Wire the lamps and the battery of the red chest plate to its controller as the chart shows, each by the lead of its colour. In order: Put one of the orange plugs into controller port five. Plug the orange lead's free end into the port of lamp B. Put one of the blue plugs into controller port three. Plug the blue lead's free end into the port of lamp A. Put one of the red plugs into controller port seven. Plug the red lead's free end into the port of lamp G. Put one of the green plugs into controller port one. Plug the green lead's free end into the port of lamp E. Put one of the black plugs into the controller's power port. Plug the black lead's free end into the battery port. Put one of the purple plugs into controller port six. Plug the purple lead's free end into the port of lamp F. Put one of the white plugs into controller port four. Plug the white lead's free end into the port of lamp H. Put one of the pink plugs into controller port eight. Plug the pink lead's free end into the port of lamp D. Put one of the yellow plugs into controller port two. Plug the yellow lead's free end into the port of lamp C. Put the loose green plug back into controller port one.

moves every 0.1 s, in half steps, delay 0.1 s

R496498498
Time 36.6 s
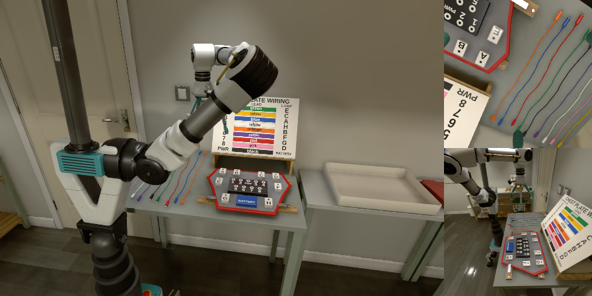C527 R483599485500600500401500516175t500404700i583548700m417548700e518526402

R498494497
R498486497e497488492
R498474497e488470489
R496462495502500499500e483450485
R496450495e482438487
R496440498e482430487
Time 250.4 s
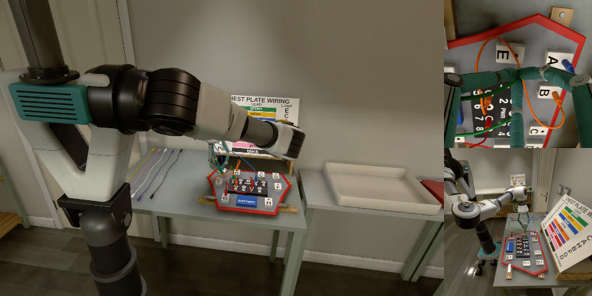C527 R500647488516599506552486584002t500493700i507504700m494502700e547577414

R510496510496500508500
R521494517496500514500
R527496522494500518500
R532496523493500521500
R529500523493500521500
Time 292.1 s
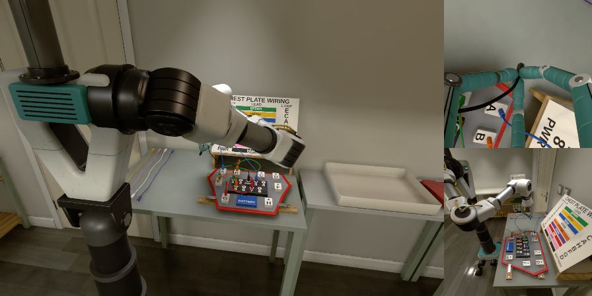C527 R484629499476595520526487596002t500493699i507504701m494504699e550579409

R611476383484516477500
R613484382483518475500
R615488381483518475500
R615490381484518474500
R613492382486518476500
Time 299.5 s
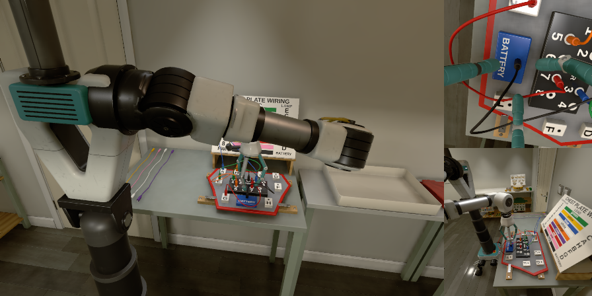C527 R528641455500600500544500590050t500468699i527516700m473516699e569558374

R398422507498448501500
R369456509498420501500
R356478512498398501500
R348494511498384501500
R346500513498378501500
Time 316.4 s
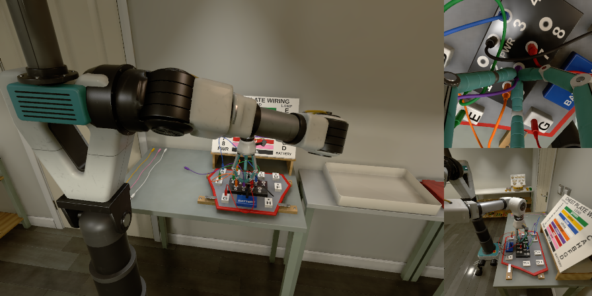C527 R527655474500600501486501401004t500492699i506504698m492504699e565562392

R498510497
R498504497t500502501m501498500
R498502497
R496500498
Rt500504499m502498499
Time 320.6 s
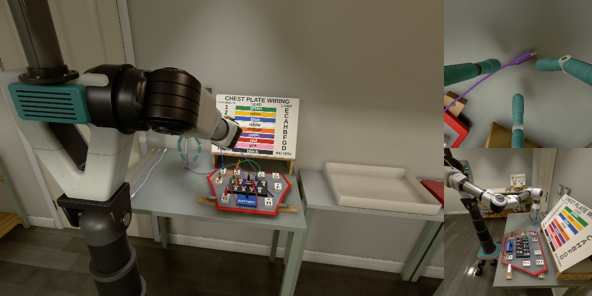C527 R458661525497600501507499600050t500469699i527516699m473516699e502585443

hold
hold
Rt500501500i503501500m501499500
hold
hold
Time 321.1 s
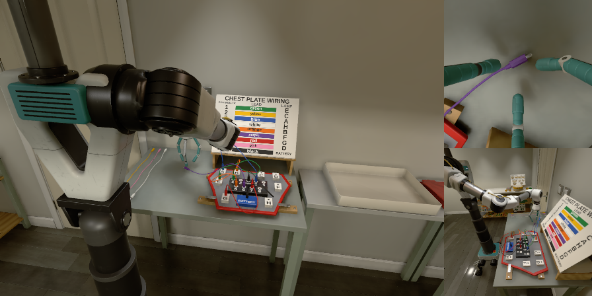C527 R458662526498600502509498600050t500470699i529516699m474515699e502586443

Ri502502500
Rt500501500i502502500m501500500
Ri503502500
hold
Ri503501500m501499500
Rt500501500i503501500
Ri503502500
hold
Rt500501500i502501500m501500500
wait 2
R501512492500504500500t500503501m503498501e504500499
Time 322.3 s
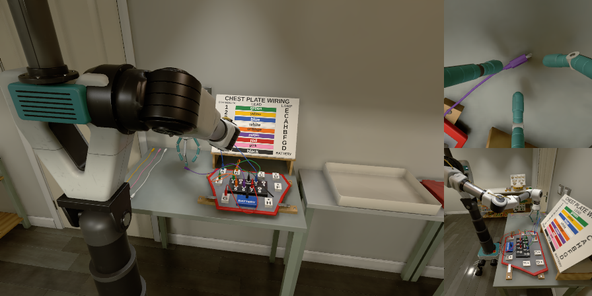C527 R458662526498600502509498600052t500472699i536521699m476514699e502586442

R506526485500506500500
R510538477500508500500t500503501m503498501
R511540476500506500500t500503501m503498501
R508532481t500503501m503498501
R503524488500504500500t500504501m504498501
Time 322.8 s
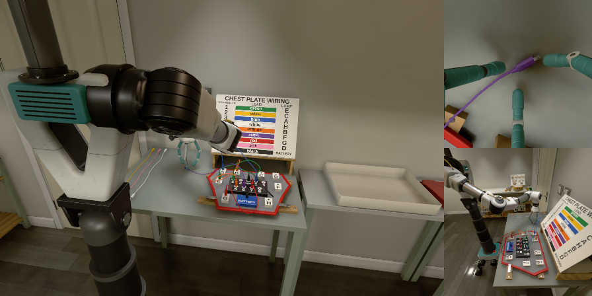C527 R459668523498600502512498599046t500477701i536521699m480512701e504588440

R501514494500502500500t500505500m505497500
R500508497t500506500m505497500
R499504498t500506499i500501500m506497499
Rt500506499i500501501m506497499
Rt500506499i499501501m506497499
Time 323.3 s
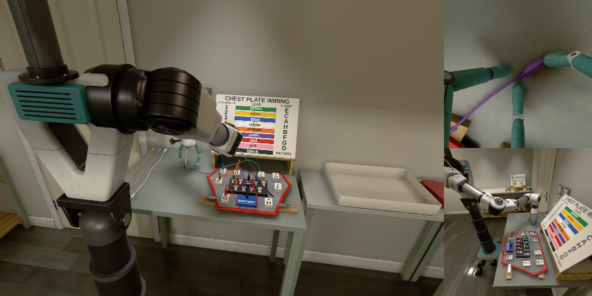C527 R460671522497600502513499599036t500485701i537521699m488507701e504589439

Rt500506499i498500501m505497499
R499496498506500508500t500506499i497499500m504497499
R499494498512500516500i497497500
R499490498520500525500i497497499
R499486498525500531500i499498499
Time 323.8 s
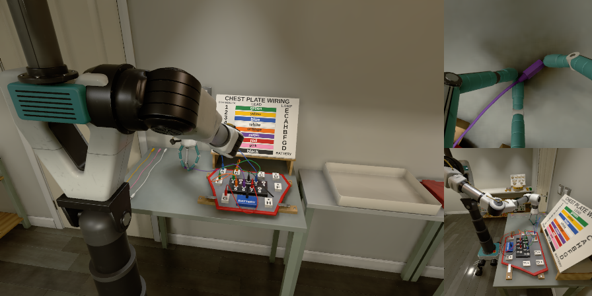C527 R459671522493600505513496599024t500494699i535521700m494504700e508591436

R499480498529500536500i501501499
R500478497531500539500
R500478497530500540500i502502500
R502480496528500539500
R500484497521500527500
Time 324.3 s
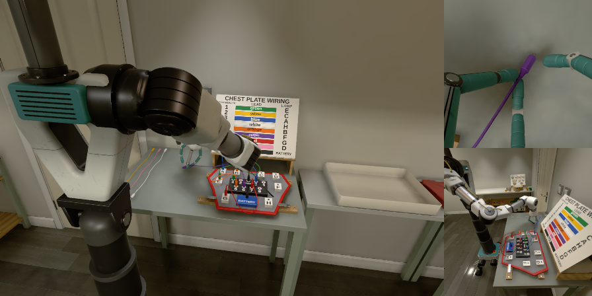C527 R458667523469592524516481597024t500494699i536521699m494504699e522597422

R500490497512500516500
hold
hold
R496498498
hold
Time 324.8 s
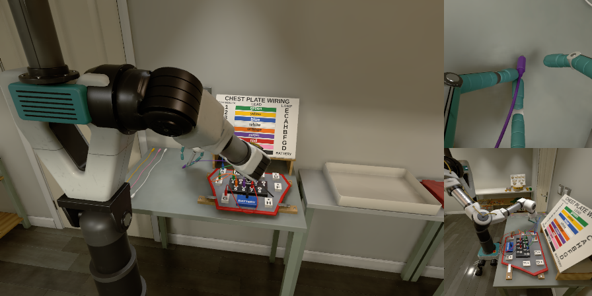C527 R458665524461587530518475595024t500494699i536521699m494504699e525599418

hold
hold
Ri495497500
Ri497498502
hold
Ri497498501
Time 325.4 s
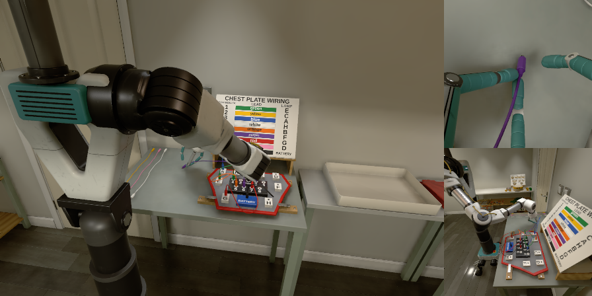C527 R458665524460587530518475595022t500494699i533520700m494504699e525599418

Ri496498501
Ri496497501
Ri496497501
Ri495497500
Ri494497500
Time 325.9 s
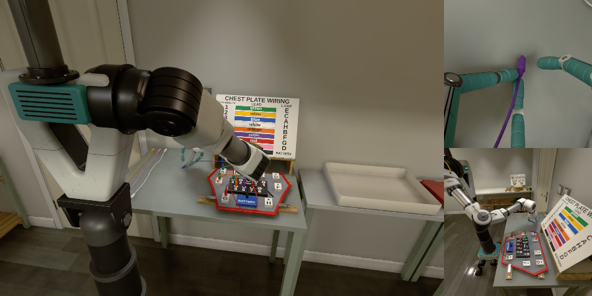C527 R458665524460587530518475595018t500494699i528516702m494504699e525599418

Ri494497500
Ri494497500
Ri494497499
Ri494496499
Ri494496499
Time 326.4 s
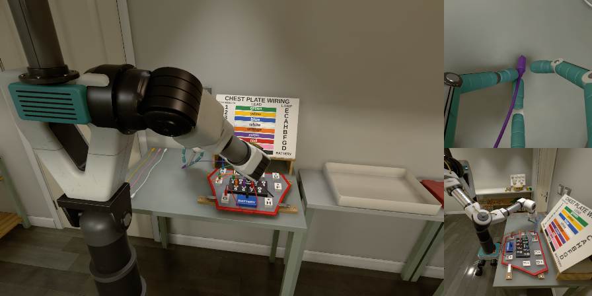C527 R458665524460587530518475595011t500494699i519511701m494504699e525599418

Ri495497500
Ri495497500
Ri495497499
Ri494497499
Ri494497499
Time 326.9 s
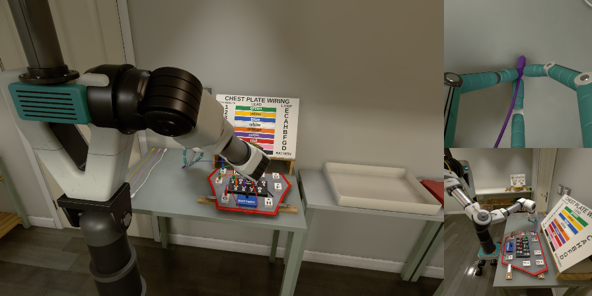C527 R458665524460587530518475595004t500494699i511506700m494504699e525599418

Ri495497499
Ri494496499
R499496498i494496498
R499486498
R502474496i494496498
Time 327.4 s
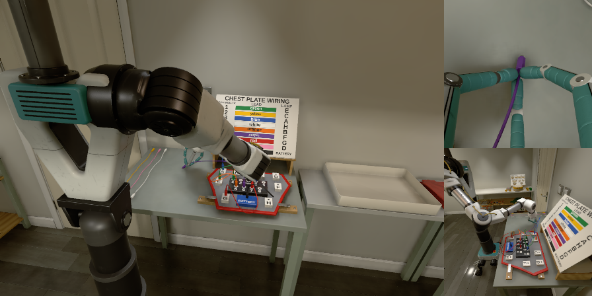C527 R458665524460587530518475595003t500493699i508504701m493503700e525598418

R512448493500498497500
R529424485498498494500t500502501m503501500e541464503
R554396478495496491500m504501500
R575380469494494487500
R590370462493492485500
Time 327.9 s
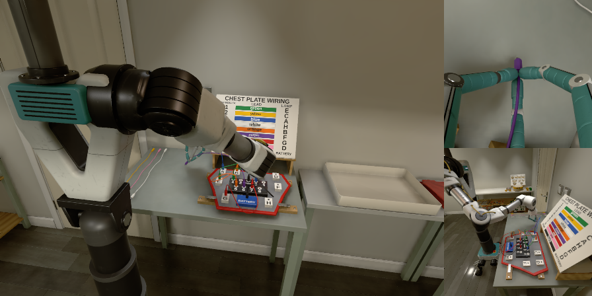C527 R463653522463588529517476596002t500494701i507504701m493504700e533592418

R596368457492490483500
R606380454491490482500
R615402449491488482500
R630432445492488481500
R642458438494488479500
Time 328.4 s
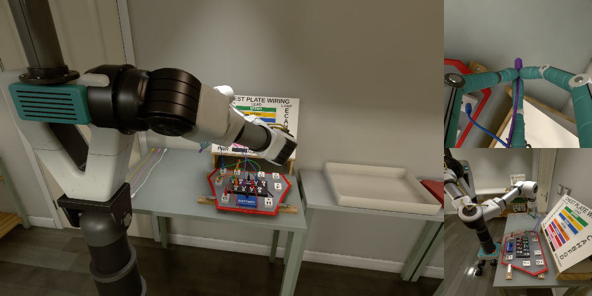C527 R485631513472593523508478597002t500494701i507504701m493504701e547578414

R651478436494486477500
R654486433494486477500
R654490433493486478500
R654490433493486478500e557444427
R656490432493486478500
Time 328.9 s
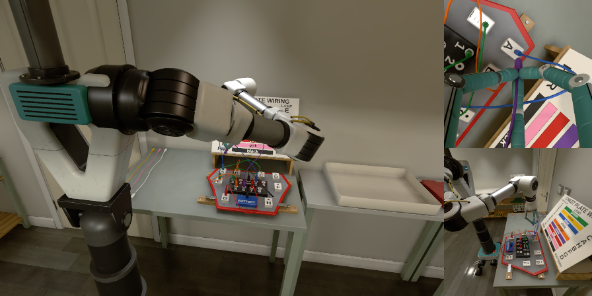C527 R516627500484597517496482598002t500494701i507504701m493504701e559569400

R656492432493486478500
R656492432493486478500
R654494433493486478500
R647500437494486479500
R633512442495488481500
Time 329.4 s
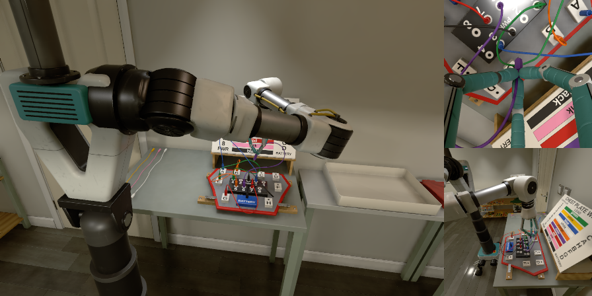C527 R548626487497599512484488598002t500494701i507504701m493504701e567559386

R602542455500492484500
R571572467504496486500
R539590479507498489500
R517590486508498494500
R505574491506500495500
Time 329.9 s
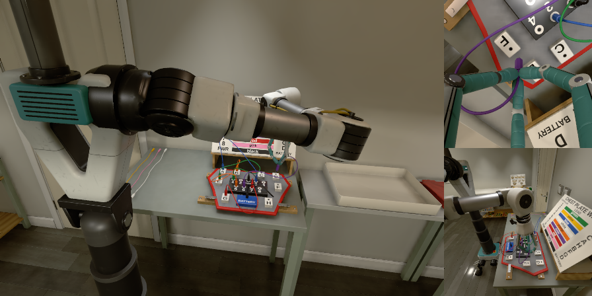C527 R566638480505599513479489597002t500494701i507504701m493504701e569558378

R501552494506500498500
R498530497
hold
R496504498502500499500
hold
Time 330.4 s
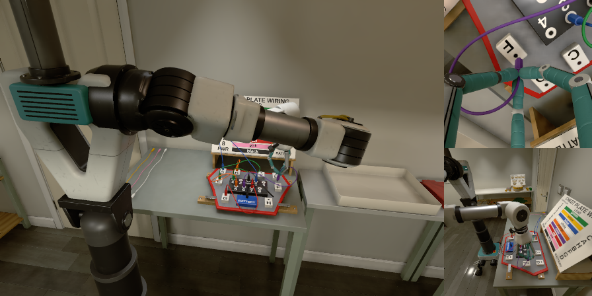C527 R567647479506599515478486597002t500494701i507504701m493504701e569559377

hold
hold
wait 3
R496494498
hold
hold
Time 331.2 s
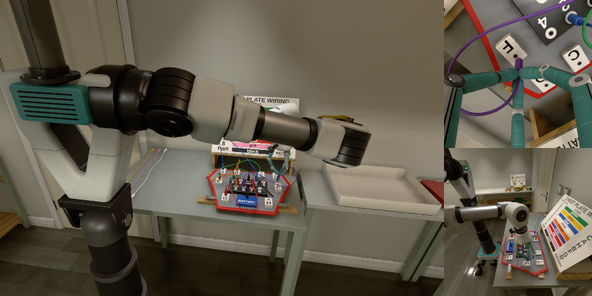C527 R567647479507599516478486597002t500494701i507504701m493504701e569559377

R499496498
hold
hold
R495508497503500485500
R492516493507502474500
R488518492507502474500
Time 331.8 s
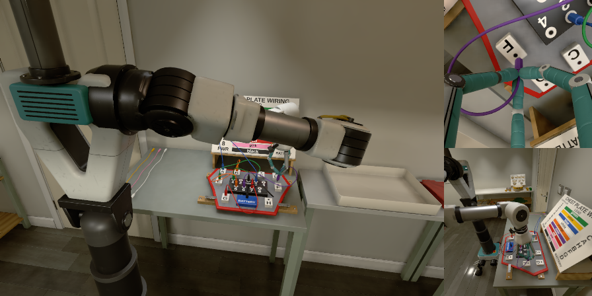C527 R567647479510598516478486597002t500494701i507504701m493504701e569560377

hold
hold
hold
hold
hold
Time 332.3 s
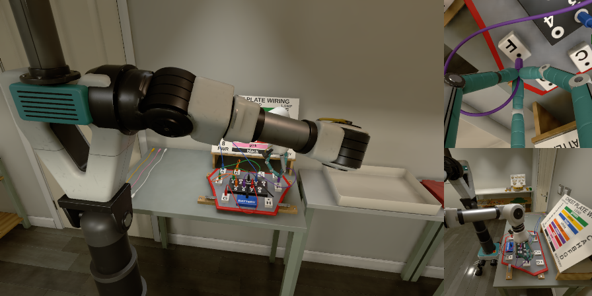C527 R567649479519596519477486596002t500494701i507504701m493504701e568561376

R496498498
R495498497500500497500
R495502497
R496504498
R498508501
R500510503
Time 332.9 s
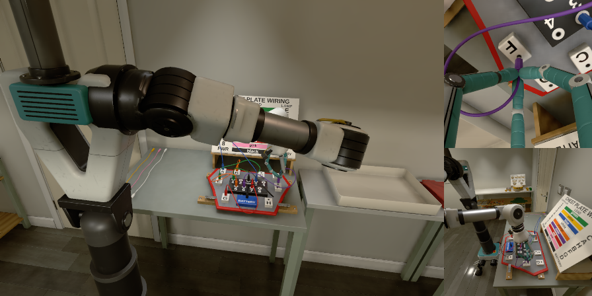C527 R566650479521596519477486596002t500494701i507504701m493504701e568562376

R502510503495500504500
R504508502491500507500
R505508503486500514500
R504508505482500519500
R502508503479500525500t500498499i499499499m503499498
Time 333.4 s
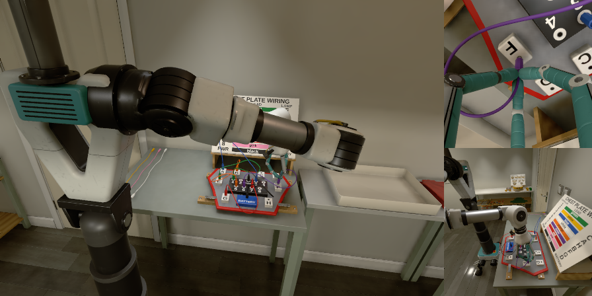C527 R567652479515598513478490597002t500494701i506504700m492504701e567564380

R500508503477500526500e488508546
R500506500479500522500t500498499i500499499m505498498
R498502501484500518500t500501499i499499499m506497498
Rt500504498i498499499
Rt500506498i496499499
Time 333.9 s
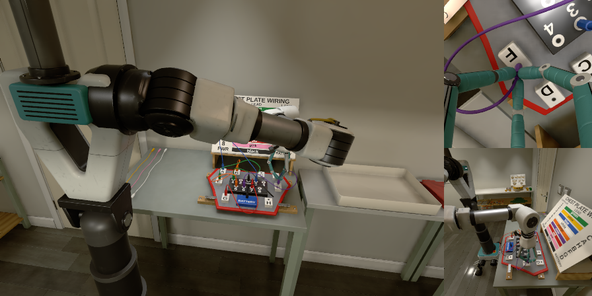C527 R567653479501600501479499598004t500491700i507503699m493504699e565565387

hold
hold
hold
hold
R497502500
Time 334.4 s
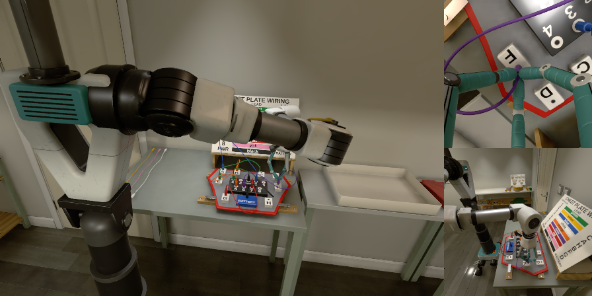C527 R567653479500600500479500598003t500492699i507504699m494504700e565565388

R497504500
R497506500
R499508498
R498512497
R499514496t500503501i498499501
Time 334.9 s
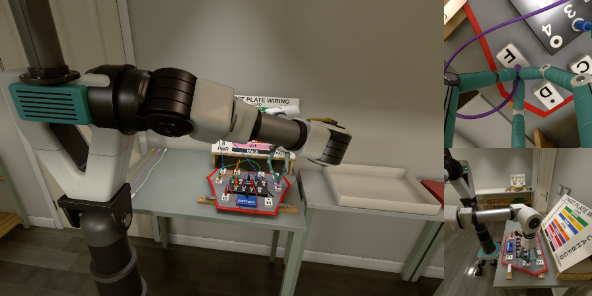C527 R567653480500600500479500598003t500492699i507504699m493505699e565565388

R496514495t500502501i497499501
R496516495
R496520495t500504499
R498522494t500505498
Rt500506498i497498499m504497499
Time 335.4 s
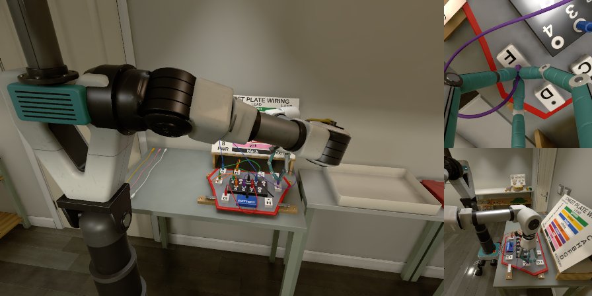C527 R567655479500600500479500598003t500492700i507504700m494505699e564566388

R499512496t500501499
R498510497
R499506498i498499500
R499502498
R499500498m503498499
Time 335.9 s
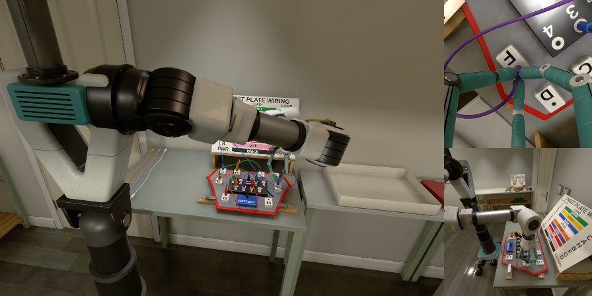C527 R567655479500600500479500598004t500492700i507504700m494505700e564566388

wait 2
Ri498499500m502498499
R498500497t500501500i499500500m501499500
R498490497t500499500i501500500m499500500
R498476497i501501500m499501500
R499442498t500498500i502501500m498501500
R494408499t500497500i502501500m498501500
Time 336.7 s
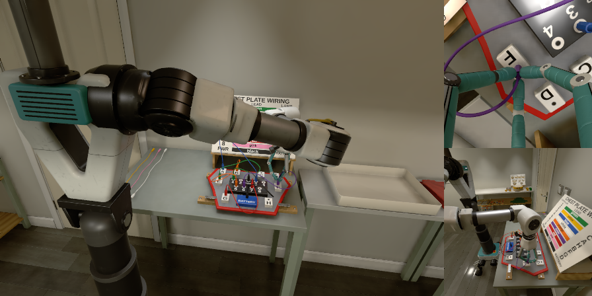C527 R567653479500600500479500598006t500491700i508505701m493505700e565565388

R483380498500498500500t500493500i506504500m494503500
R462372494500496500500t500489500i510506499m490505500
R428390493500486500500t500485500i513508499m487507500
R393418491497472500500t500486500i513507499m486507500
R360452488497456500500
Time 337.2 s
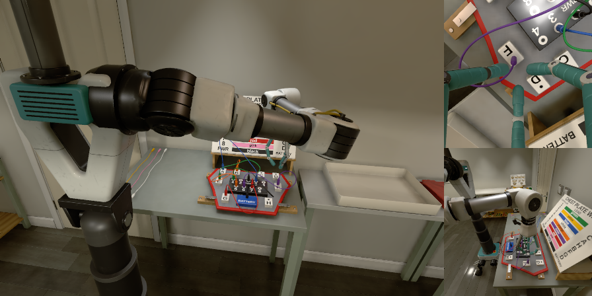C527 R560632479500600501475499597035t500475700i521512700m480512700e567559387

R342476488497444500500
R331492487498438501500i501501500
R328498486498434501500e480524542
R325500486498434501500
R325500486498432501500
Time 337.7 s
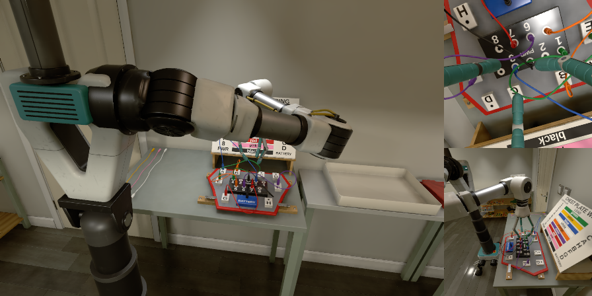C527 R530629477501600500440501580049t500469700i527515699m473515700e564563394

R325500486498432501500
R326500487498432501500
R328500486498432501500
R328502486498434501500e439532584
R328510486498438501500e439514590
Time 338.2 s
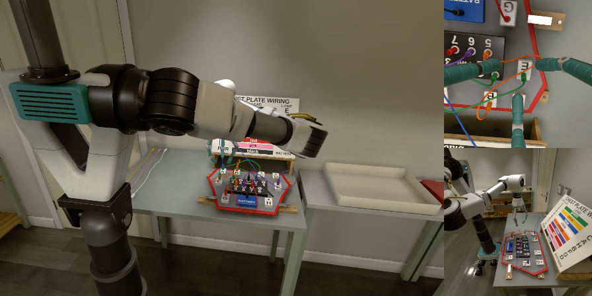C527 R496629475500600499411501545049t500469700i527516699m473515700e553571410

R331522487498442501500e432516588
R335538486498448501500e422526582
R338552486498454501500
R341562486500460503500
R342568488500462503500
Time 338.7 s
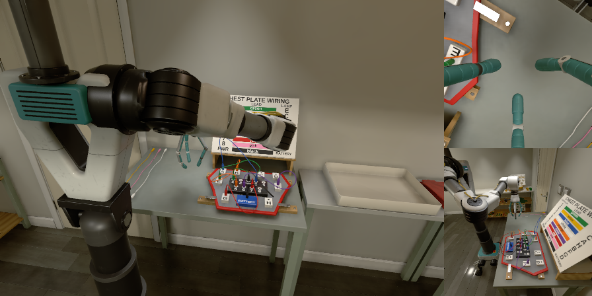C527 R463636472501600498400501509049t500469700i527516699m473515700e536577427

R344570487500464503500
R344572487500462503500
R342572488501462502500
R344572487501462502500
R344570487501464502500
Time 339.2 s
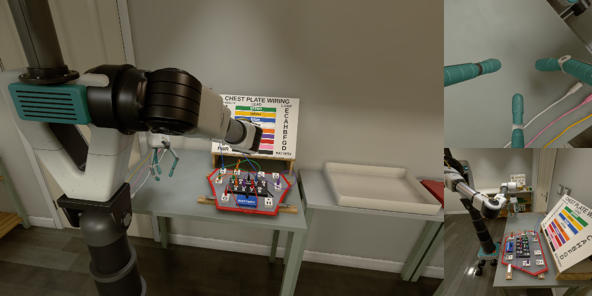C527 R433650470500600497401500483049t500469700i527516699m473515700e513587437

R349566487501464502500
R370556488501470502500
R397544490501476502500
R435528493
R466514496501492502500
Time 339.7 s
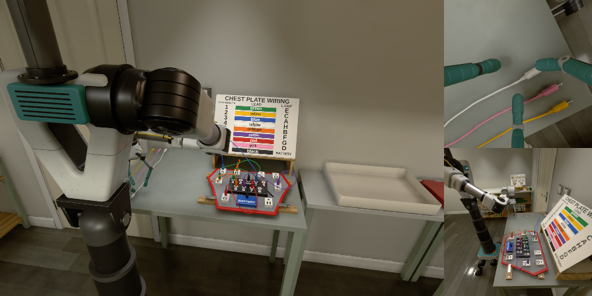C527 R406662469501600497407500463049t500469700i527516699m473515700e492591441

hold
hold
hold
Rt500501500i503501500m501500500
hold
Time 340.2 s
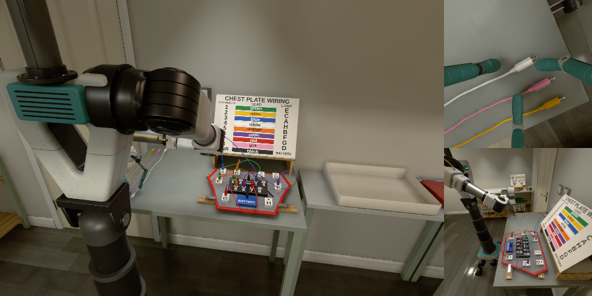C527 R404663468500600497408499461050t500469700i527516699m473515700e491591441

Ri503502500
Ri502502500
Rt500501500i502502500
Ri503501500
Ri503501500
Rt500501500i503501500
Ri503502500
hold
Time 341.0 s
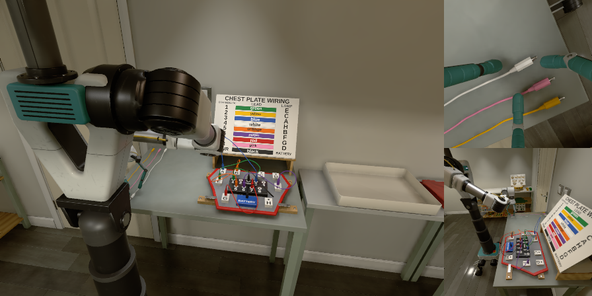C527 R404663468500600497408499461053t500472700i535520699m474515700e491591441

Rt500501500i502502500
Ri503502500
hold
Rt500501500i503501500
Ri502501500
hold
Rt500501500
R499500498
hold
Rt500501500
hold
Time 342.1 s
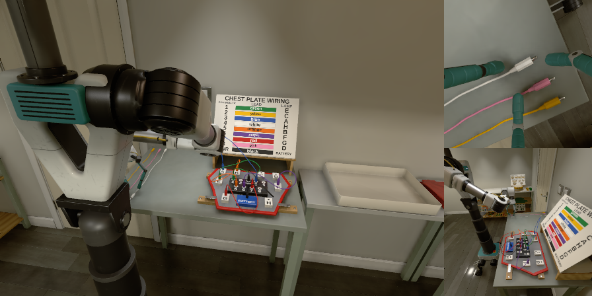C527 R404663468500600497408499461054t500475700i539522699m474515700e491591441

hold
R498508504t500503501m503498501
R500518510
R501528514498502501500t500503501m503498501
R500532516t500504500m503498501
R500528513t500504500m504498500
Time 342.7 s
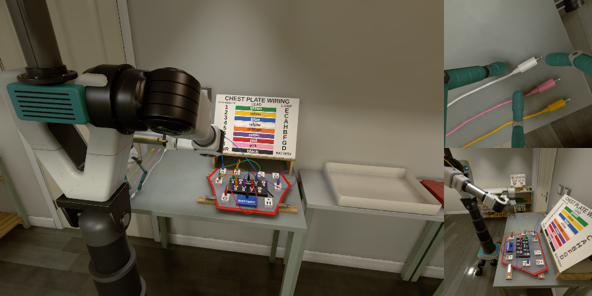C527 R404667470500600496408498461049t500479701i539522699m477513701e490592441

R499524508501500502500t500505500m504497500
R500516503t500505500m505497500
R500512500t500505500m505497500
Rt500506499m505497500
Rt500506499m505497499
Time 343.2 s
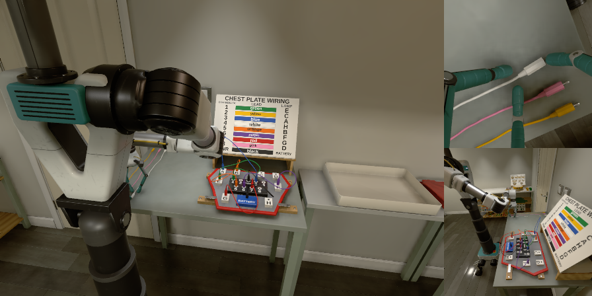C527 R405671472499600497408498461038t500487701i539523699m484509701e490593440

Rt500506499i499499501m506497499
Ri498499501m506497499
R500496503490500500500i497498501m505497499
R499494506481500502500t500501500i496498501m505497500
R500490510470500504500i496498500m503498500
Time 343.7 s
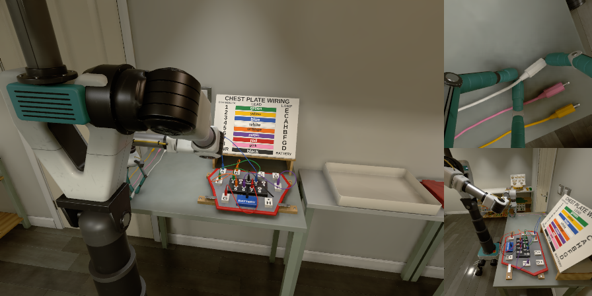C527 R405671472499600493408496461026t500493700i537521700m493504700e490593441

R499488511461500506500i499500499
R499482511454500506500i502501499
R499480511451500506500
R499478511451500506500
R497480510454500506500
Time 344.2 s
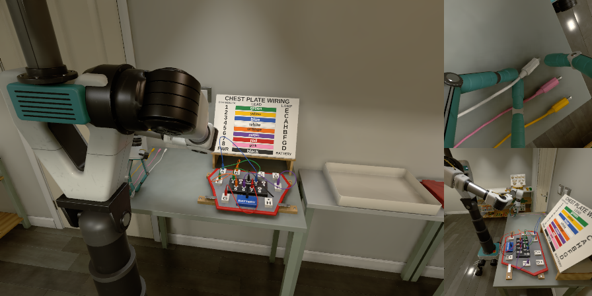C527 R405668472495593464408482465026t500493700i538522700m494503700e482589444

R497484505465500505500
hold
hold
hold
hold
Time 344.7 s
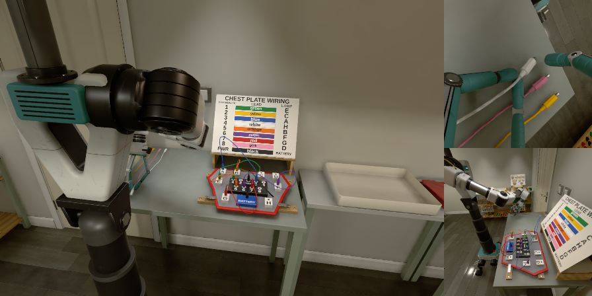C527 R405665472493586450409474468026t500493700i538522700m494503700e475587446

R499498498
Ri494496500
Ri497498502
Ri497498502
Ri497498502
